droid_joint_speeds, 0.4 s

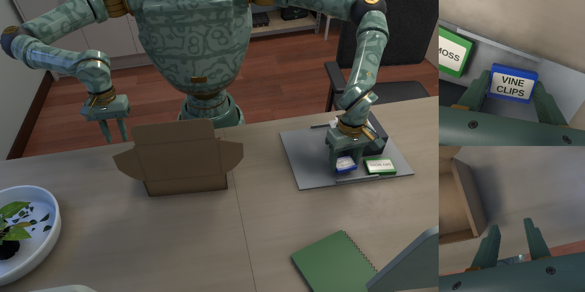R joints 94 52 -89 118 106 -101 94, 482 -213 887, 17 1 -99, 8 -100 0, 34. L joints 92 62 -101 84 106 -78 60, 537 429 791, 9 1 -100, 25 -97 1, 59. Torso joints 255. Base. Camera 1152 146 1510, -70 -7 -71, -1 100 -8

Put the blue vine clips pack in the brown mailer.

[-0.01, 0.00, 0.00, -0.01, -0.01, 0.01, -0.01, 0.69, 0.43, 0.11, 0.02, 0.34, 0.33, -0.55, 0.35, 0.49, 0.003, 0.000, 0.000, 0.000]
